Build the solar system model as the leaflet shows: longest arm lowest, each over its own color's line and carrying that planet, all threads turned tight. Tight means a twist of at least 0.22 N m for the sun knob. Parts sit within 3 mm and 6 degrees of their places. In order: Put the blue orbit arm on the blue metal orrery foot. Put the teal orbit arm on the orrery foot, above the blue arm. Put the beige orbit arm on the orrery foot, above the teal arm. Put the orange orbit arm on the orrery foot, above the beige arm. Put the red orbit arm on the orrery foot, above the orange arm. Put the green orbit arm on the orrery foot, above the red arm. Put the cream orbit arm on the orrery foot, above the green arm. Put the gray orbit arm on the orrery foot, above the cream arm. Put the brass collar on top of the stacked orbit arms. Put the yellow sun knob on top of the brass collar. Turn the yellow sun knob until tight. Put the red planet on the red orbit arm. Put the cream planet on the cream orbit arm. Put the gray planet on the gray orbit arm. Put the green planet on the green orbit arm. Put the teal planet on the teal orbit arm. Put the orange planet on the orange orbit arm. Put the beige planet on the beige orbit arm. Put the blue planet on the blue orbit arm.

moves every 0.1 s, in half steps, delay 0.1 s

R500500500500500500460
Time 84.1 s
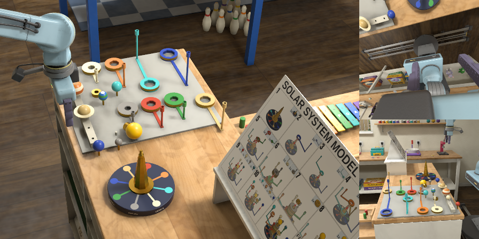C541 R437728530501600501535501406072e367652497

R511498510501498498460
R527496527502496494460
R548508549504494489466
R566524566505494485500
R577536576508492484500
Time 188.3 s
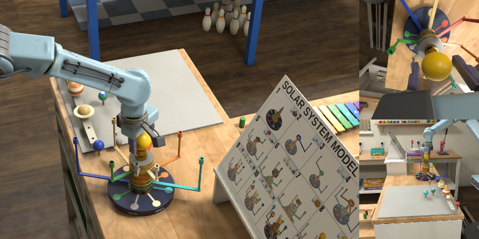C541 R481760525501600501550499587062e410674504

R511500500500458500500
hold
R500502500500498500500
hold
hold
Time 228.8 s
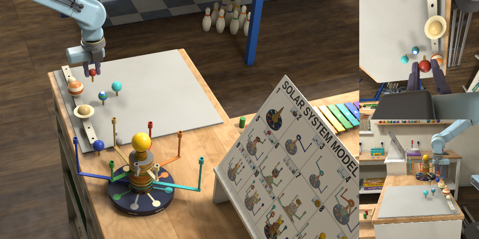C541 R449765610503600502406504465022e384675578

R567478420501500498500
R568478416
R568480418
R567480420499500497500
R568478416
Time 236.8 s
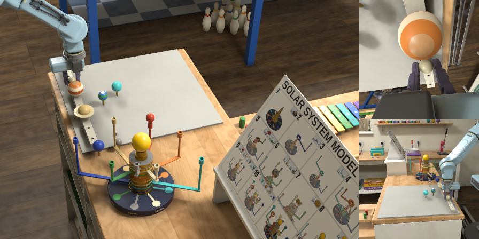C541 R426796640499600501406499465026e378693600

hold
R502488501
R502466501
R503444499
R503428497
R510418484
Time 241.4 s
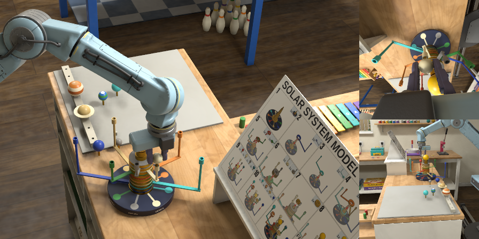C541 R499760518503600502407504464026e422684537

R500502500
hold
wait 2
R500500500500500500513
hold
hold
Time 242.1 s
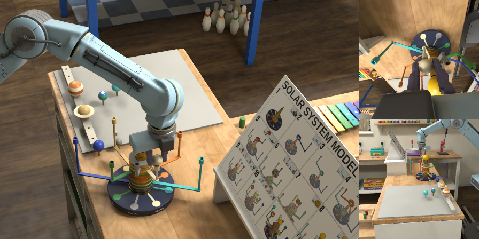C541 R499761518503600502407504464027e422685538

hold
R502498501
R505492504
R507476505
R503452503
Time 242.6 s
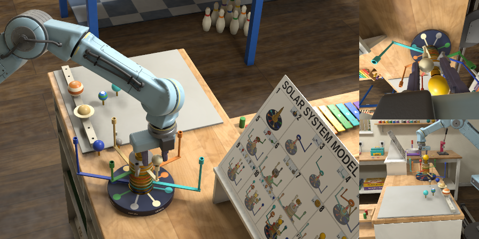C541 R499760519503600502407504464039e423685538

R492438516498506499500
R478440543494518498500
R466462571492526499500
R458492587492530499500
R454516592490534499500
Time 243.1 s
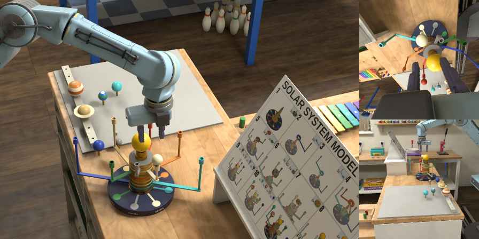C541 R495747527504600498403503475039e415679544

R452522593489536500500
R452524591491534501500
R453528589490534503500
R454536588490534503500
R458548583490530503500
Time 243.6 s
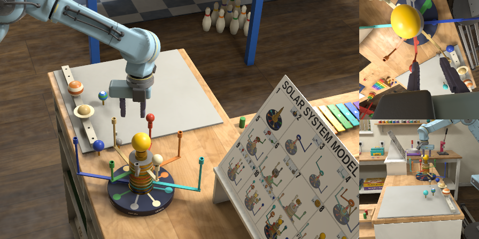C541 R482753552501599489400502507039e404678563

R461566573493528502500
R466580558495524502500
R472590543497518503500
R482598527497510501500
R488596515497506501500
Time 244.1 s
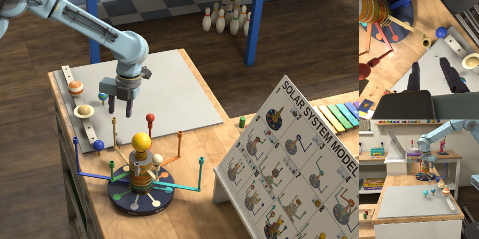C541 R472772570495598483405500530039e401686579

R494584504
R496556499
R498526499
R500504500
hold
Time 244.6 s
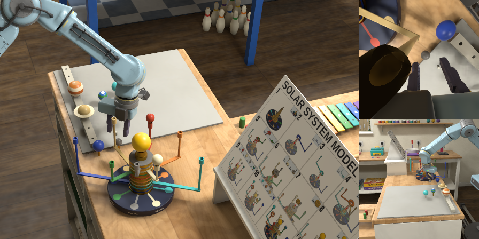C541 R470790572494598482406500533039e406695585

hold
hold
R498520495502500501495
R497540490
R495542490500502500500
R495532496
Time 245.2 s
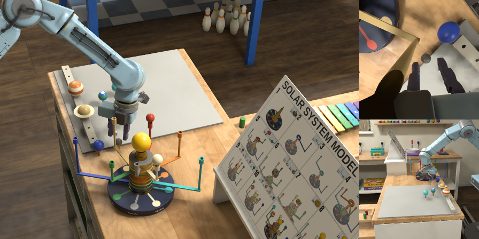C541 R470794571493598483406500533034e407697585

R496516499
hold
hold
R500500500
hold
hold
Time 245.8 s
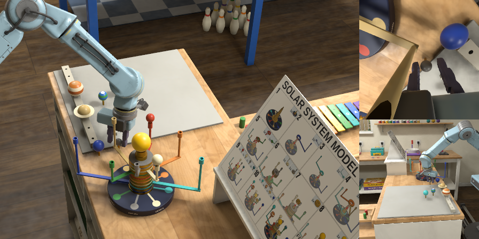C541 R469798570494598482406500534034e408699586

hold
R500500500500500500466
hold
hold
hold
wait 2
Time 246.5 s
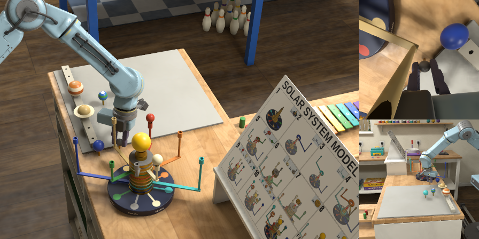C541 R469798570494598482406500534021e408699586

hold
hold
R494488504
R485468514
R481440517
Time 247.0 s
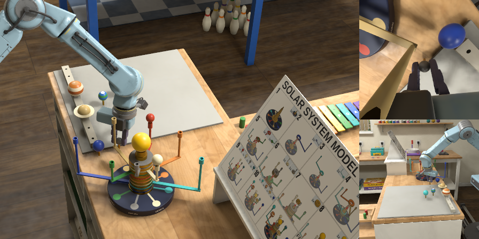C541 R469797571494598483406500534020e408698586

R487416512
R494402504
R499398502
R502396501
R501396498
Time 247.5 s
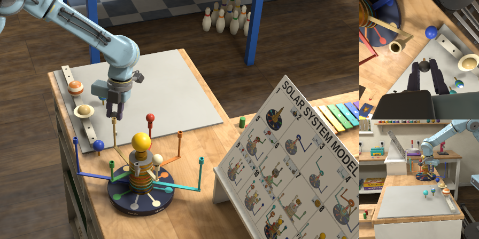C541 R466772573494598483406500534020e398686582

R498400489500498500500
R495406473500496500500
R491424448499492497500
R484454420499488497500
R482482407499486497500
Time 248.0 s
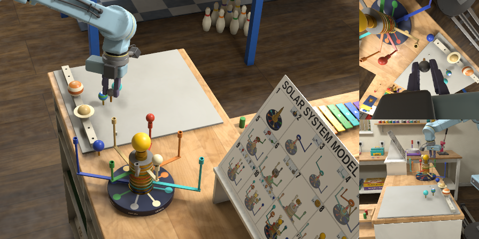C541 R465749566496598482405501530020e390674572

R490498399499484497500
R503508397499482497500
R519512400499482497500
R539512410499482497500
R556510416499482497500
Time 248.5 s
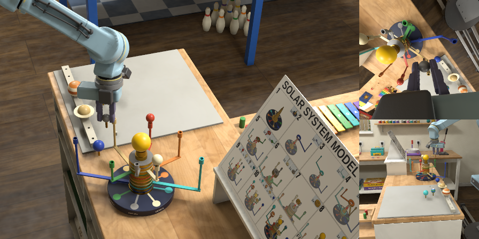C541 R466749537502598481401504513020e390667559

R569510425499484496500
R576512430499484496500
R568518441499486496500
R548528460499490497500
R524526481
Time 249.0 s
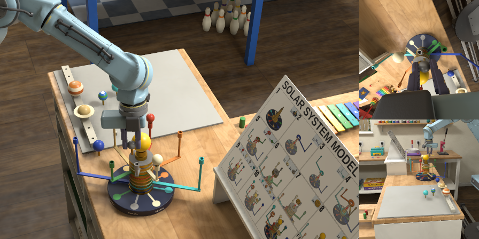C541 R482752520507598481400507500020e406674551

R511514493501498498500
hold
hold
hold
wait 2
R499510502500500506500
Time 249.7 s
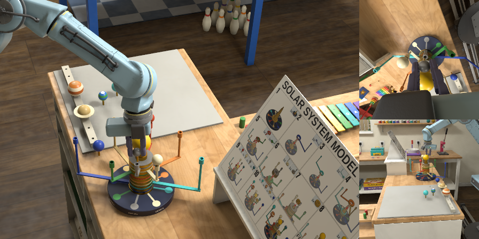C541 R486755517508598482400508498020e409676550

R497520501499500510500
R500524500
R500520500
R500520500
R500518500
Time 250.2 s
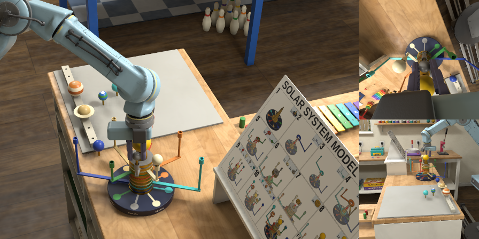C541 R485759517504598481400504497020e412678550

R498510499
hold
hold
hold
hold
R500502500499500502522
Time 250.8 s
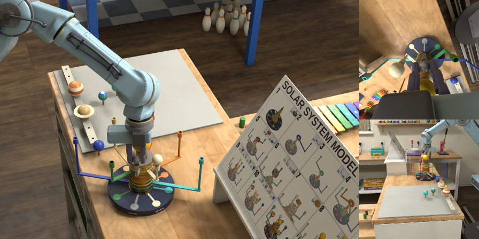C541 R485762517504598481400504498020e413679551

hold
hold
hold
hold
hold
R502494501
